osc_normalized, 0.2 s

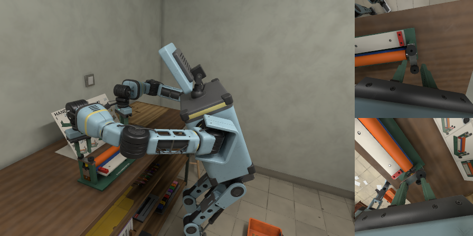R 510 -40 185, 0 1 -100, 68 -74 -1, 36. L 623 239 185, 0 1 -100, 69 72 1, 36. Base. Camera 226 1009 719, -2 -91 -41, -100 0 5

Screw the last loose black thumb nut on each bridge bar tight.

[-0.025, 0.013, 0.000, 0.001, -0.005, 0.522, 0.34, -0.024, 0.011, 0.001, -0.002, -0.005, 0.539, 0.34, 0.000, 0.000, 0.000]
